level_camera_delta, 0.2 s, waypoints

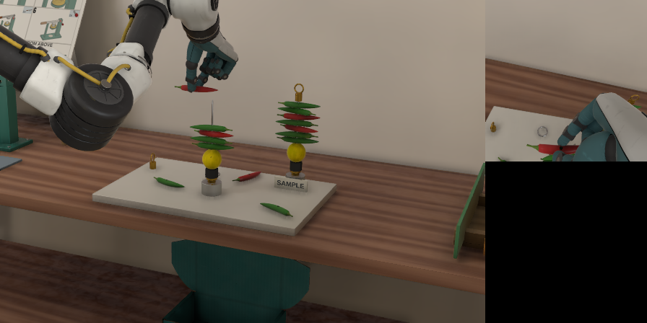R -80 323 1498, -29 93 22, 61 0 79, 0, tips 15 36 124, 16 57 126, 7 45 63, -11 43 56, -22 42 51. Base. Camera 1380, 1 30 95, 100 -2 0

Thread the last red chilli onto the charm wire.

R527500507501493501500t501511496i501489496m500500500r500500500l500500500
